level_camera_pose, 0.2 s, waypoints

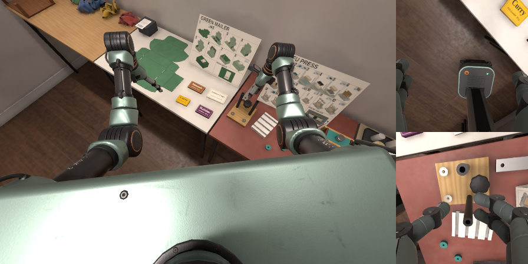R 285 634 491, -12 99 -2, 65 9 76, 30, tips 0 -24 146, 12 23 146, -12 23 146. L -253 567 451, 0 100 0, 99 0 11, 126, tips 0 75 145, 12 -74 147, -12 -74 147. Base. Camera 832, 0 92 39, 100 0 0
R571659373488599498565509576030t500500500i500500500m500500500 L437642363500600500599500511126t500500500i500500500m500500500 B500500500

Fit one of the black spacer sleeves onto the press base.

R563660379495600501548502588030 B500499500
